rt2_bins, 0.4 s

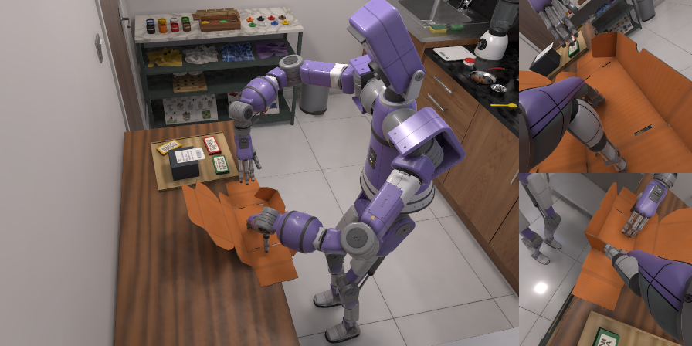R 442 -241 965, -3 -40 -91, 4 91 -40, 30, tips 56 104 74, 27 144 96, 4 154 102, -18 144 97. L 445 68 860, 0 4 -100, -12 99 4, 96, tips 15 12 123, 21 -105 125, 4 -106 126, -13 -107 122. Base. Camera 668 978 2030, -17 -72 -67, -98 20 2

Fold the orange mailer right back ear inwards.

0 172 93 114 126 127 113 177 128 128 128 128 128 127 128 128 128 128 128 128 128 128 128 128 128 128 0 128 128 128 128 128 128 128 128 128 128 128 128 128 128 128
